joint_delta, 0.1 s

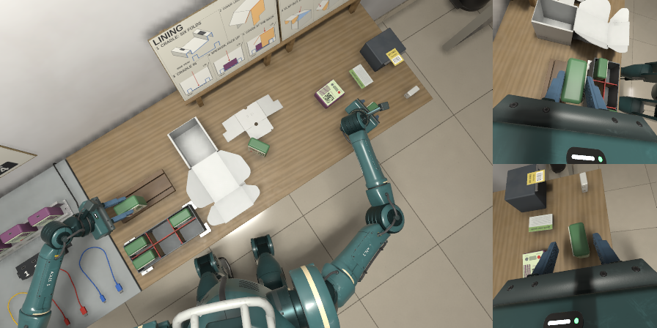R joints 49 63 -47 70 -149 75 75, 529 -649 137, 26 -63 -73, -93 -37 -1, 64. L joints 72 73 -69 107 -63 65 -48, 454 240 235, 17 -66 -73, -97 -26 1, 37. Torso joints 413. Base. Camera 324 -120 1267, 14 -4 -99, -31 -95 0

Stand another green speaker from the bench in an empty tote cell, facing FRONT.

R496498499487500485497500 L500500500500501500500464 B500500500
